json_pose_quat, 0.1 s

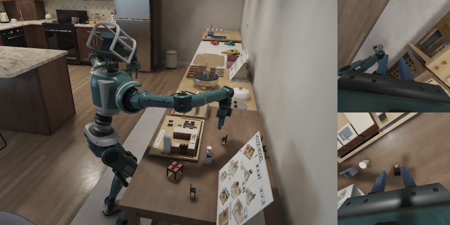R 471 -500 127, -3 4 -100, 87 49 -1, 41. L 350 361 188, 0 1 -100, 95 -32 -1, 30. Base. Camera -499 -1367 855, 51 73 -46, 83 -56 1
{"right": {"position": [0.471, -0.500, 0.127], "rotation": [0.025, -0.507, -0.862, -0.008], "gripper": 0.041}, "left": {"position": [0.350, 0.361, 0.188], "rotation": [0.007, -0.813, -0.582, -0.002], "gripper": 0.030}, "base": [0.000, 0.000, 0.000]}

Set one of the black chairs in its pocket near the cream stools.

{"right": {"position": [0.488, -0.524, 0.122], "rotation": [0.003, -0.522, -0.853, -0.003]}}
